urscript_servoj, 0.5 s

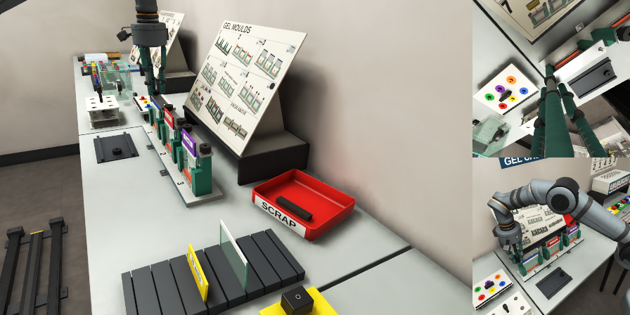R joints -20 -13 51 60 -23 82 4, 604 315 136, 0 0 -100, 11 -99 0, 29. Torso joints 751. Base. Camera 410 -656 399, 40 79 -47, 90 -44 2
servoj([-0.3547, -0.2267, 0.8876, 1.0519, -0.4086, 1.4234, 0.0647])
rq_move(196)
set_torso([0.751])
set_base([0.000, 0.000, 0.0000])

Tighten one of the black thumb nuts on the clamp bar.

servoj([-0.2705, -0.3377, 0.9000, 1.0270, -0.4108, 1.4343, -1.1097])
